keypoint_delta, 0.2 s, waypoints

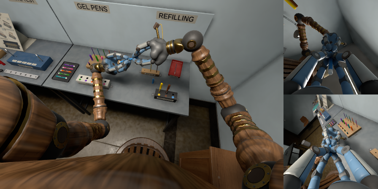R -30 448 477, -85 49 20, 50 87 -2, 5, tips 0 -12 179, 12 0 178, 0 13 179, -13 0 178. L -85 479 489, 84 -50 -21, 30 10 95, 6, tips 0 12 179, 13 0 179, 0 -14 179, -13 0 179. Camera 771, 0 88 48, 100 0 0

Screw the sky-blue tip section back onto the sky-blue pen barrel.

R500501500502503502497496499t500500499i501500500m500501500r500500499 L500500500497498495502502506t501493496i488499494m501511494r513500493
